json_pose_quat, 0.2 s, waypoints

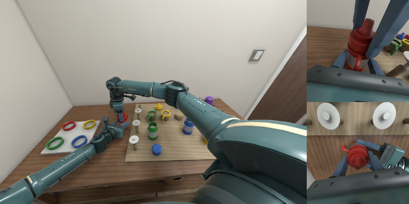R 592 -158 918, 1 0 -100, -94 35 -1, 57. L 593 -158 865, 62 -72 -30, -76 -65 -1, 56. Base. Head -35 34. Camera 102 -51 1334, 68 -47 -56, -57 -82 0
{"right": {"position": [0.592, -0.158, 0.918], "rotation": [0.004, -0.571, 0.821, -0.002], "gripper": 0.057}, "left": {"position": [0.593, -0.158, 0.865], "rotation": [0.243, 0.730, -0.340, 0.541], "gripper": 0.056}, "base": [0.000, 0.000, 0.000], "head": [-0.607, 0.592]}

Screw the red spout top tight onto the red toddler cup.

{"right": {"rotation": [0.002, -0.565, 0.825, 0.002], "gripper": 0.073}, "left": {"position": [0.593, -0.157, 0.865], "rotation": [0.239, 0.733, -0.334, 0.542], "gripper": 0.047}, "head": [-0.606, 0.592]}
